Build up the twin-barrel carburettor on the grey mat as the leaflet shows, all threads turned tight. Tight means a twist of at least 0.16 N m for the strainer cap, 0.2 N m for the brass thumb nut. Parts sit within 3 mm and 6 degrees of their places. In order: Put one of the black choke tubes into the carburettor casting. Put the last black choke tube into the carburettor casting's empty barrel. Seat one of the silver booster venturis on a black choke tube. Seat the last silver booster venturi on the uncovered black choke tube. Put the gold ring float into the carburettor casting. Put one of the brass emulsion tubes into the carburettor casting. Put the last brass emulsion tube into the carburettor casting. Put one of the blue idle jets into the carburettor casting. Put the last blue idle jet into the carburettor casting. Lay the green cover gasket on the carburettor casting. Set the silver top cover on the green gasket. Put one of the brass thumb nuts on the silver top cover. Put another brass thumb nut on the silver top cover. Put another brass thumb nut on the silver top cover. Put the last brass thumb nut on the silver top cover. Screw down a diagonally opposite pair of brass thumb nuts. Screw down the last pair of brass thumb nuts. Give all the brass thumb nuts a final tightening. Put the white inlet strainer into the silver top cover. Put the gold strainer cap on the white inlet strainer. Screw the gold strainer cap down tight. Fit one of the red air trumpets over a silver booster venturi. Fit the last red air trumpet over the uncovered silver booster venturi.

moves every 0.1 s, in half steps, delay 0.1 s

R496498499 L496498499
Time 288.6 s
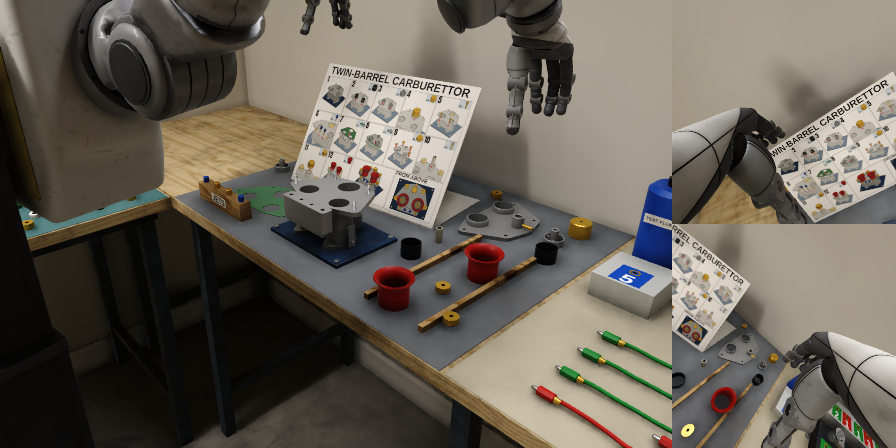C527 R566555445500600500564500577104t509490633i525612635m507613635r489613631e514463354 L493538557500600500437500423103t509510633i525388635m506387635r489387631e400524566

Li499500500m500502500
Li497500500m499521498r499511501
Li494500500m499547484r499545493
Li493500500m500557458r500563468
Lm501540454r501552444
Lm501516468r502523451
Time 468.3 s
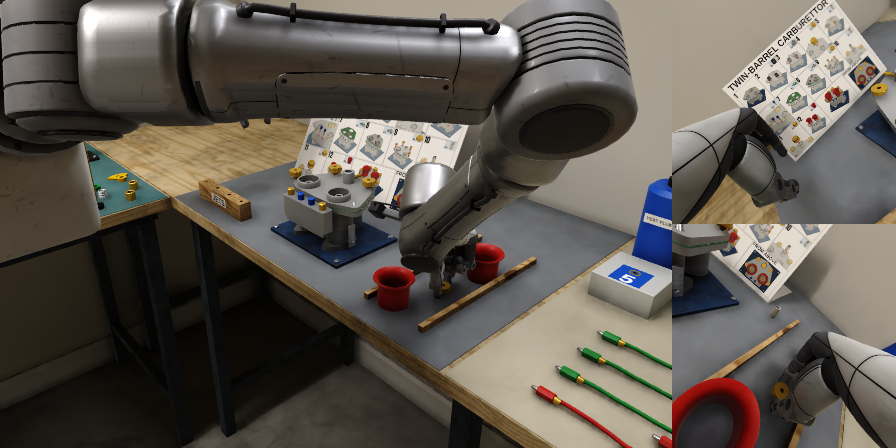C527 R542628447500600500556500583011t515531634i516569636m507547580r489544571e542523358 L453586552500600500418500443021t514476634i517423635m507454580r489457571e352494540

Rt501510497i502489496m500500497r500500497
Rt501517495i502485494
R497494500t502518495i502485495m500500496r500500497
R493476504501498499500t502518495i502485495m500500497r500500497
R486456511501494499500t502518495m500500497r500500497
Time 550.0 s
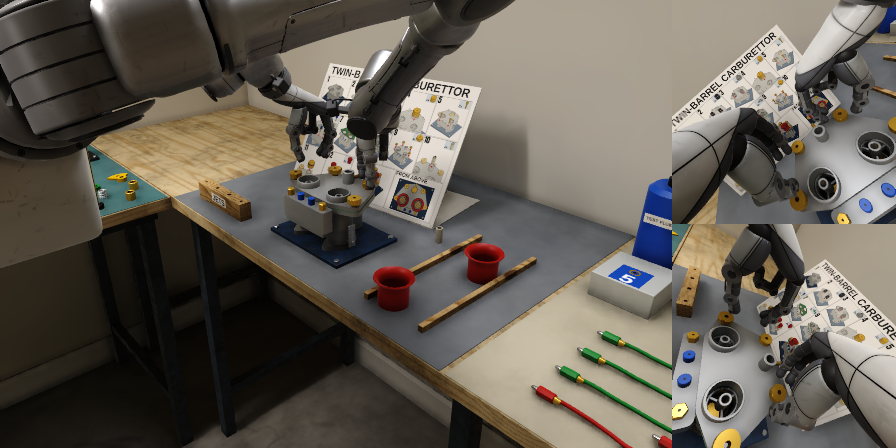C527 R513601499500600499495501600037t514524634i525577636m507577635r489544571e532503401 L484593515501600500424500435034t514474634i525424636m507424635r489457571e394505540

R499500499 L471518489500442503500e543516490
L473520490500444503500e544520488
L482528493501458501500e541522488
L490534496501474501500e533526491
L496524496500488503500e520520495
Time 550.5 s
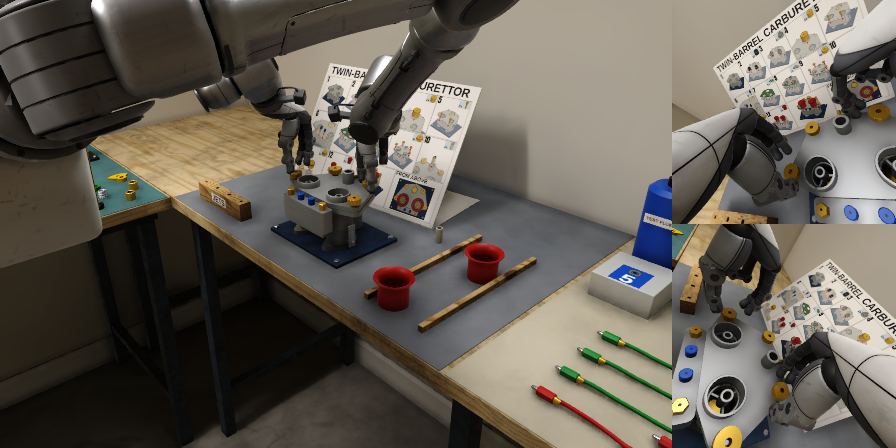C527 R513602499500600499494501600037t514524634i525577636m507577635r489544571e532504401 L477597513501600500461500408034t514474634i525424636m507424635r489457571e403509538

hold
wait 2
L499498499
Rt500502500i500497500m500499500 Li500502500m500501500
Rt501505500i500494500m500495500 L499500499t501496500i500506500m500505500
R497498497503500500500
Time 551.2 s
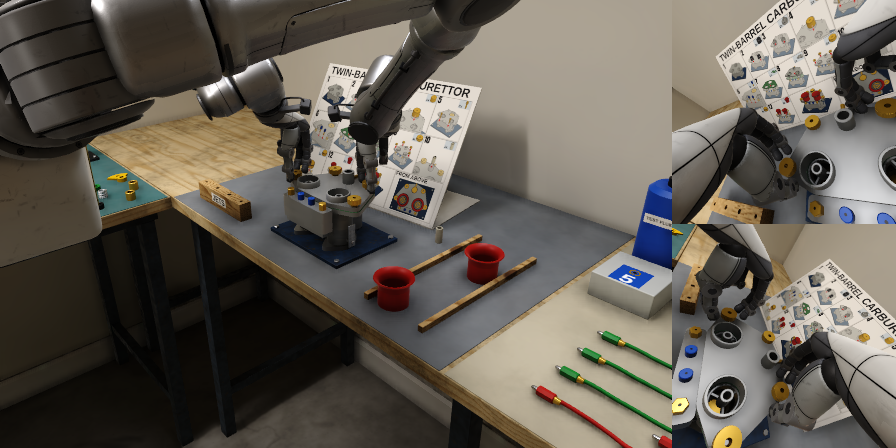C527 R513602499500600499494501600036t514524634i525577636m507577635r489544571e532504401 L476602513500600500468500405034t514474634i525425636m506424635r489457571e405512538

Rt501504500i500494500m500495500 Li500506500m500505500
Rt501504500i500494500m500495500 Lt500497501i500506500m500505500
Ri500494500m500495500 L499498499i500506500m500505500
Rt501504500i500494500m500495500 Lt501496500i500501499m500505500
Rt500501500m500495500 Lt501494500i500500499m500499500
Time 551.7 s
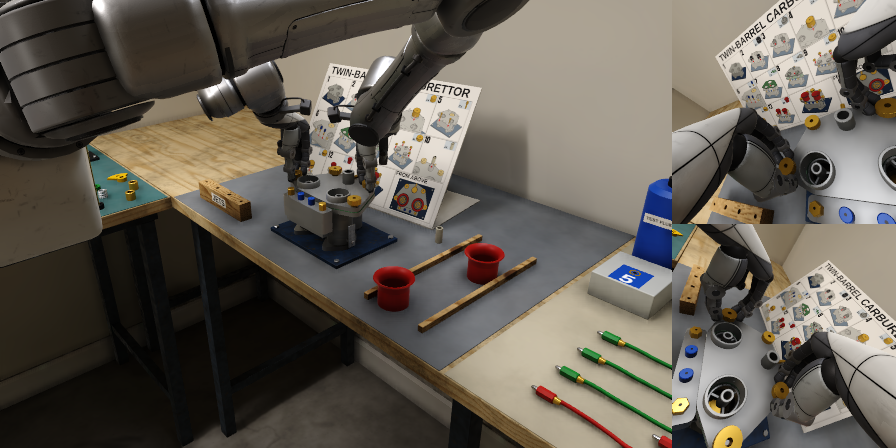C527 R513602499500600500494500600021t515531634i526567636m507569635r489544571e532505400 L476602513500600500469500405021t515469635i526433636m506431636r489457571e405512538

R497498497500504500500t500507498i499495498m500497498 L497498497500504500500t501491497i499507498m500504498
R497500497500522500500t502525491i498487495m499490495r500500498e503518500 L497498497501522499500t503474490i498516495m500513494r500500497
R499500496500542500500t505540482i496480491m499482491r500500497 L499498499501542499500t505460481i496524491m499521490
R499496499500550500500t506544478i496477490m499480490r500500497 L499498499500552500500t505460481m499520490r500500497
R499498499500552500500t505543478i495476489m499479489r500500497 L499498499500554500500t506457478i496523490m499522489r500500497
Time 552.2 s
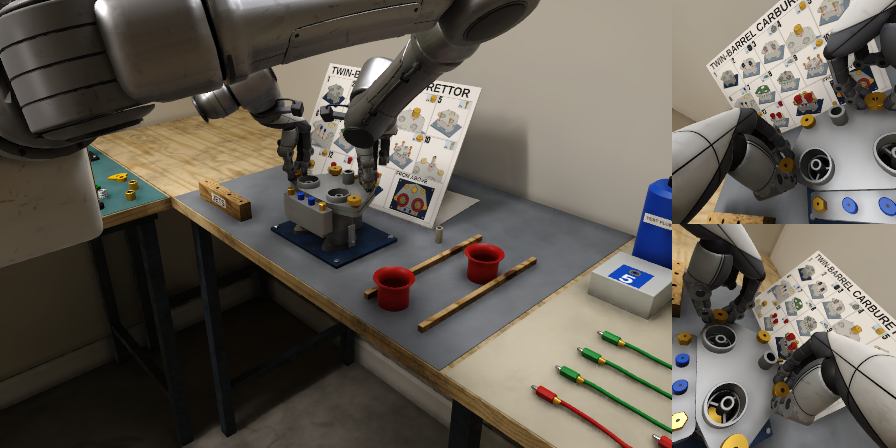C527 R513602499500600500510500600015t516534633i526564635m506566635r489544569e533509399 L476602513500600500454500411015t516466634i526435635m507433635r489457569e401511539

R499498499500554500500t505543478i494478490m498478489r500500497 L499496499500554500500t505457477i496524489r500500497e456490512
R494496500500554500500t506543478i490482492r500500497 L499496499499554499500t505457478i495523490r500500497
R497498500499554499500t505541478i491481491r500500497e485510534 L500496497499554499500t505457477i492518492m496522488r500499497
R504498499499552499500t505540479i496478490m506479489r500501497 L502498496499552499500t505459478m496521489r500499497e464490506
R503498497501534499500t505540479i495481491r500501497 L503498494499534499500t506457477m495520489r500499497
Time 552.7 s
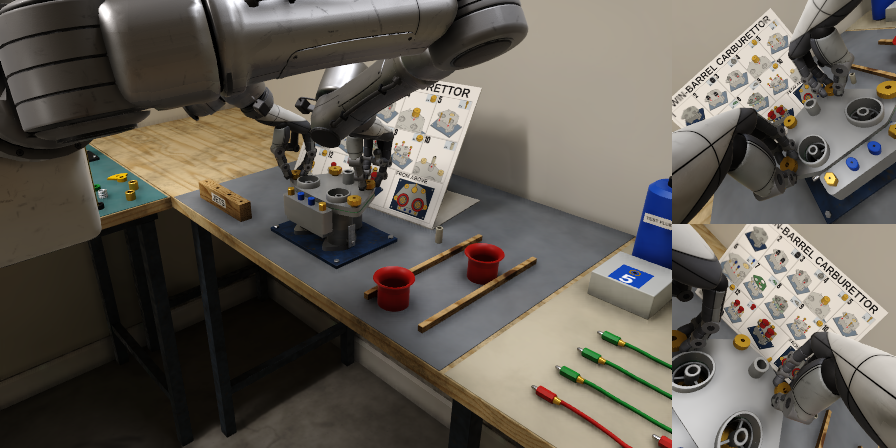C527 R512602499499600500555500583010t516536633i527560635m499565634r489544565e532515403 L476602514500600501418500443012t516465634i533439635m511434635r489456564e389509542

Rt504540478m504478488 Lt505459478i488522489m494519490
Rt505541478r500501498 Lt506458478i489521491r500499498
Rt505541478 L504498490500500500500t505460479
Rt505540479i489483491r500501499 Lt505460478i492522490r500498499
Rt503531486i491486493m501482491 Lt503469486i493517493m499513493r500499500
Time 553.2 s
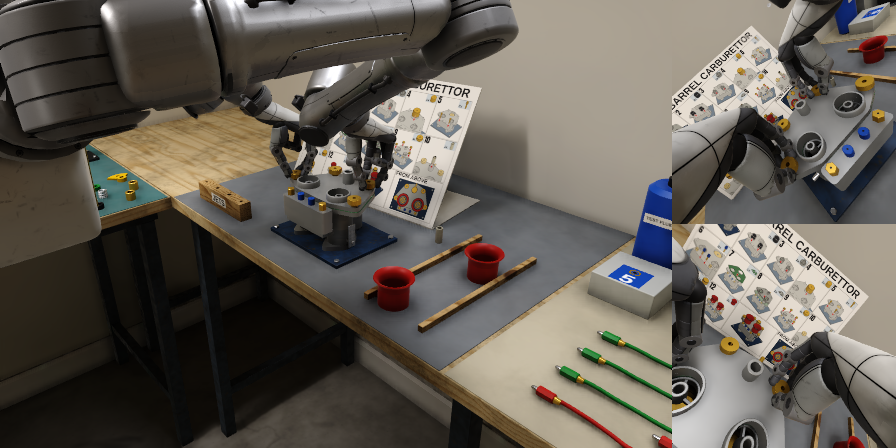C527 R512602498500600500567500574009t516537633i532558634m504566635r489546561e531516405 L476602514500600500410500457009t517462633i530436636m507437634r489455561e385508543

Rt501511497i499493498m501493498 L503498492500500500500t501490497i496505498m500504498r500501500
Rt500499500i508499500m501497499r500499500 Lt500501500i498500500m500498500
R507498493t500499500i504503501m501498499 Lt500501500i500501500m501498500
Rt500499500i503503501m500498499 Li500500499
Ri502502500m500499499 Lt500499499i500499500m500499500
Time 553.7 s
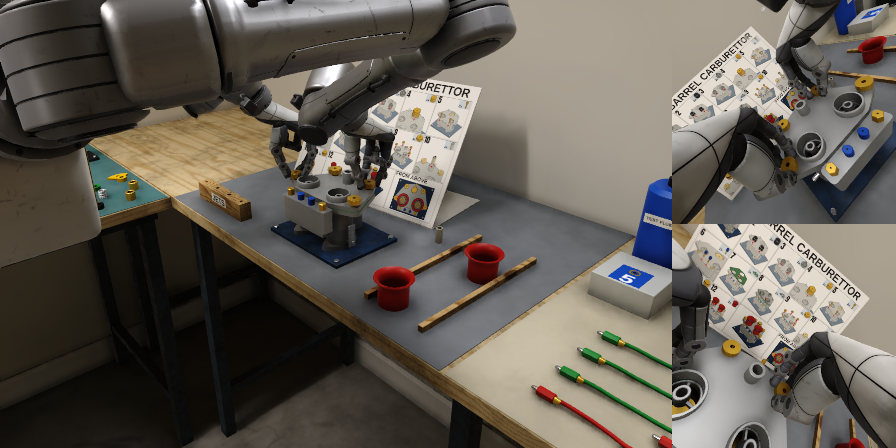C527 R512602499500600501567499574013t516534633i531558634m504569636r489545560e531515405 L476602514500600500410500457014t516465633i531435636m506436634r489455560e386508543

Rt500499499i501505499m500502499r500500502 Lt500501499i500496500m500497500
Rt499496499i499510500m501507499r500499505 Lt499504500i501490500m500492501r500501503
R500498497500498500500t499492500i498513501m501510500r500499506 L503498494500496500500t499508501i499486500m501488501r500501506
R500498497500482500500i497510502m502506501r500499506 L502498496500482500500t499508501i497485501m501490501r500500507
R500498497500462500500t499497501r500499505 L500500497500462500500t499504500i496491500m500497500r500501506
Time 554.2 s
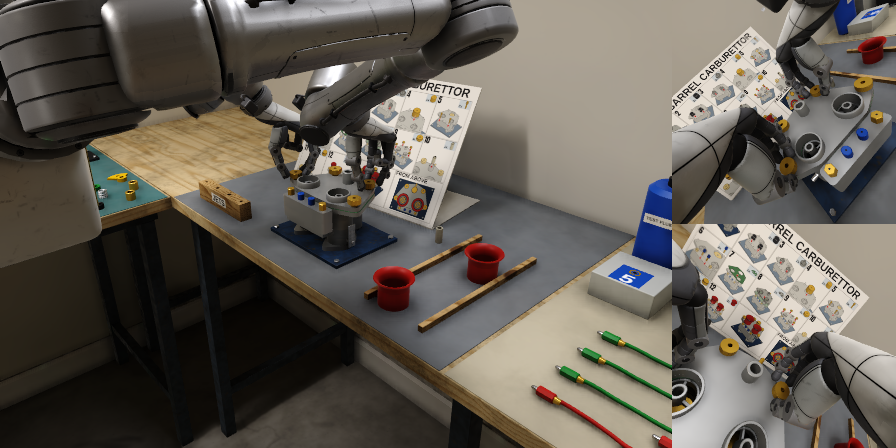C527 R513602499500600500567500574027t515529633i531569634m505575635r489544565e531515405 L476602513500600500410500457027t515471633i530428635m506427635r489456564e386508542

R499498496500446500500i496502500m501498500r500499504 L500498497500444500500i497501500m500501500r500501505e547510491
R500498497500434500500 L500498497500434500500t500499500i499504500m500502500
R500498497500430500500t500501500e505474485 L500498497501430501500i500505500
R500498497501434501500m500499500 L500498497501434501500
R500496497501446501500 L499498499501446501500i500501500e554506481
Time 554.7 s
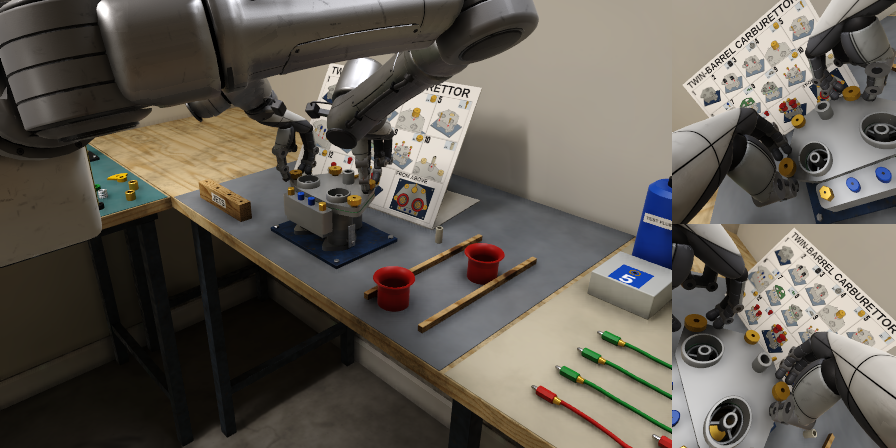C527 R512602499501600500523500597033t514526634i526575635m507576635r489543571e534512399 L476602513500600499442500418034t515474634i526424635m507424635r489457571e397511540

R500496497500464500500 L497498497501462501500
R499496499500482500500 L497496497503480500500
hold
hold
hold
